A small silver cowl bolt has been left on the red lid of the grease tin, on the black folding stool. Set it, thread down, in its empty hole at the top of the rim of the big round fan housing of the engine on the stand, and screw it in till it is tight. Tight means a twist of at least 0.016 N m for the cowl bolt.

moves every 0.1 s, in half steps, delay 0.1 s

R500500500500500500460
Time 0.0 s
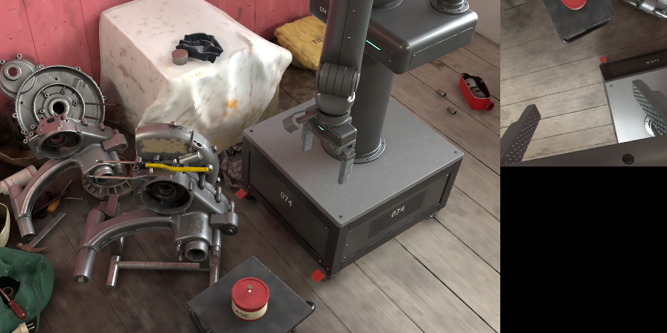C545 R549743498500600500442500582110e558587526

R494510497500496500460
R487524492500488500460
R477542489500478500500
R466560481500470500460
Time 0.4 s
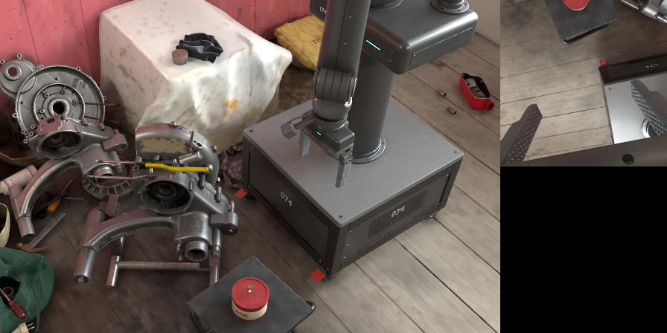C545 R546748497500600500436500576098e555592524

R463572478500466500462
R461574478500466500500
R462572480498466500500
R460572480498464500500
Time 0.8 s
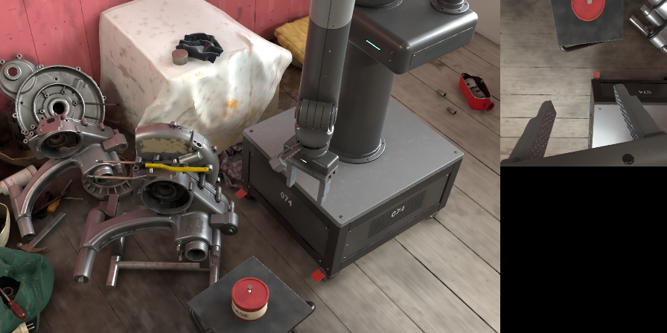C545 R538763492500600500418500558062e545607517

R461572478500464500500
R461572476500466500500
R461572478498466500500
R461572478498464502500
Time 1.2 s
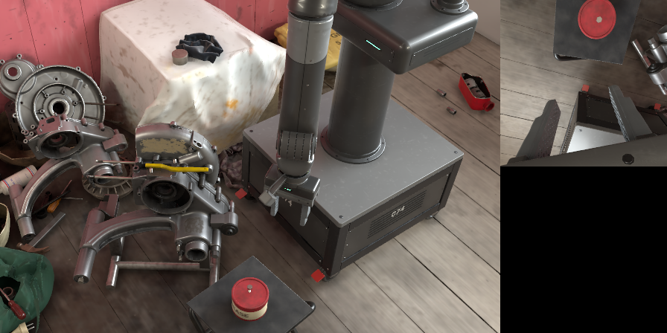C545 R530779488500600500406500534060e536623515

R461570478500464502500
R461570478500466500500
R459572478498466500500
R459572478498464500500
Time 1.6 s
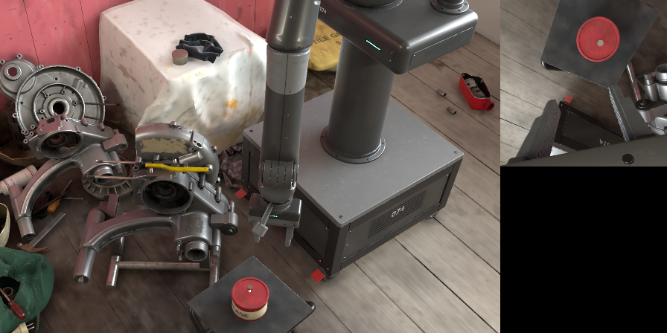C545 R521795483500600500400500508060e528640515

R463572478500464500500
R462574480500466502500
R468568483498470502500
R476558486498474500500
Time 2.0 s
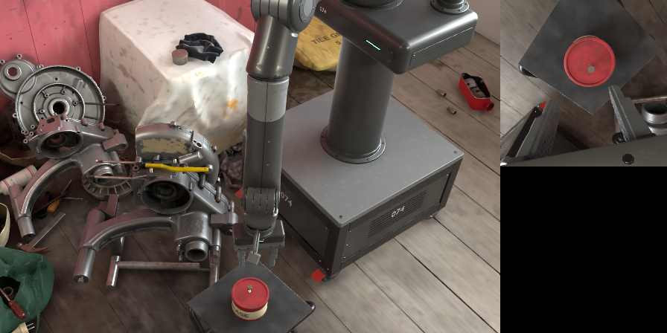C545 R514811479500600500401500483060e522659518

R483546490498478500500
R491536495500484500500
R496522497500492500500
hold
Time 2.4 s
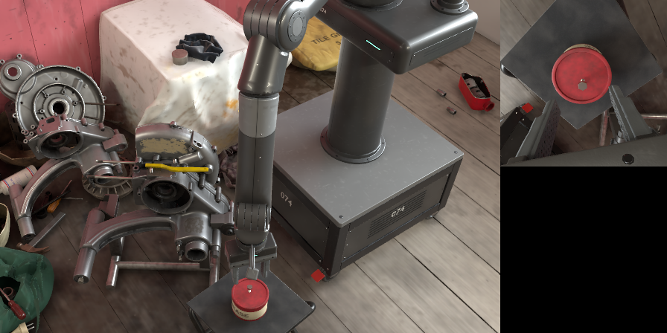C545 R511819477500600500404501471060e520669521

hold
hold
hold
R502510500500506500464
R502522500500514500500
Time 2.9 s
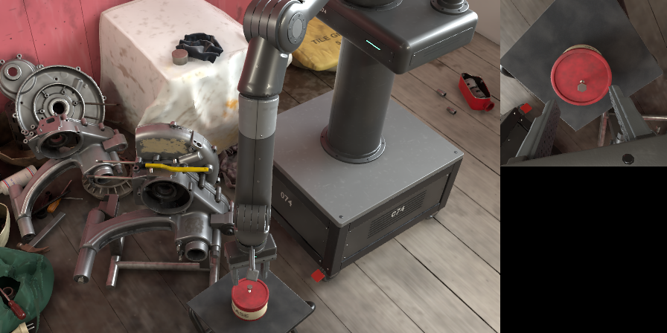C545 R511819477500600500404500472060e520670521

R504530503500520500500
R502530502500524500500
R500528500500522500500
R500524500500516500500
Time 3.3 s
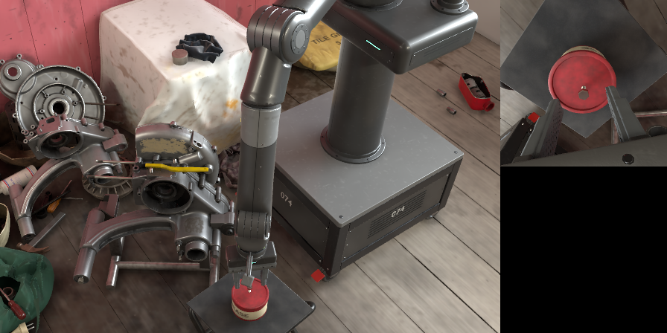C545 R512826478500600500401501488043e522676521

R500518500500510502500
R500512500
hold
R500500500
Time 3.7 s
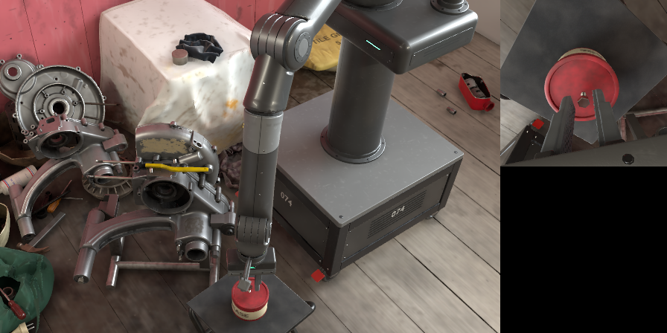C545 R512829478500600500400500492024e523679521

hold
R500500500
R500500500500500500476
hold
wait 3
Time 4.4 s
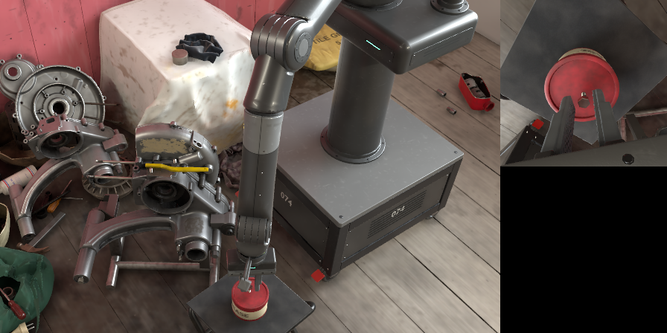C545 R512829478500600500400500492019e523679520

hold
hold
hold
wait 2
R499476506
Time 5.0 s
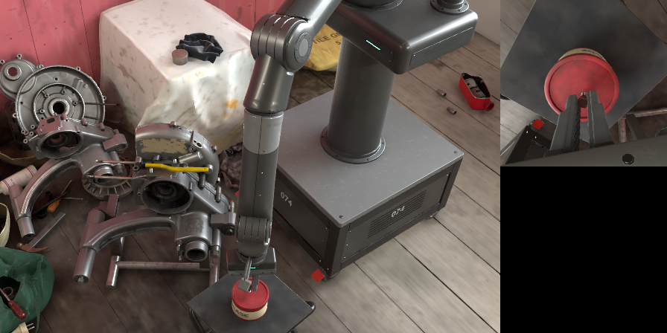C545 R512829478500600500400500492011e523679520

R496452514498500498500
R490428529492498489500
R487416549485496480500
R481412562477496475500
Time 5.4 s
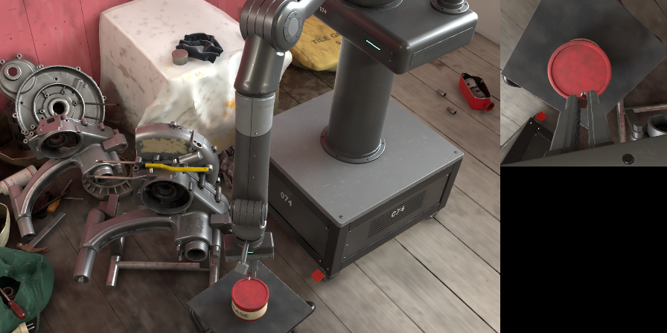C545 R510815484507600494401506491011e512663526

R480418570473494474500
R479424576471494476500
R480428580469496479500
R480432582466496483500
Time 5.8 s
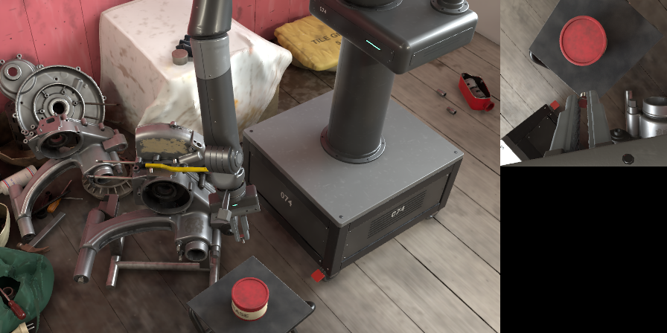C545 R506799499523594475403520485011e486653558

R478434584464496485500
R475438587462498486500
R475442589461500490500e482548750
R477448590460500494500e514558740
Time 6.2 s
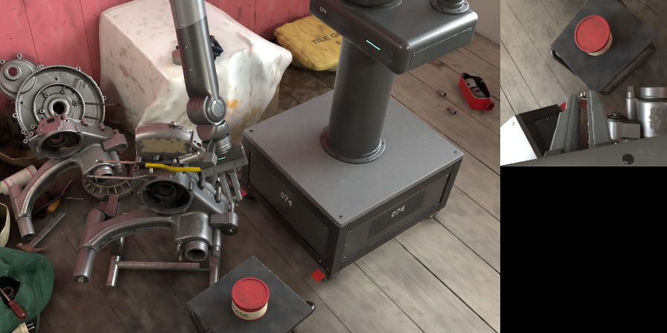C545 R501785518531582452405523478011e475657607

R475454587460500496500
R473458589460502498500
R473460589459504502500
R471464589461506504500
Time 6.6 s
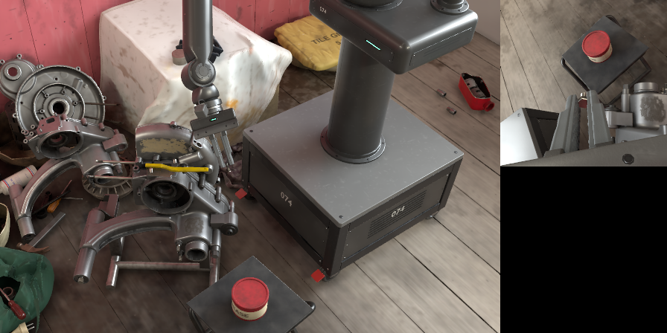C545 R496776536531565430405516473011e490674655

R469470588461506506500
R465476588462506509500
R463480586462508511500e629576585
R460484583464510513500e603552557
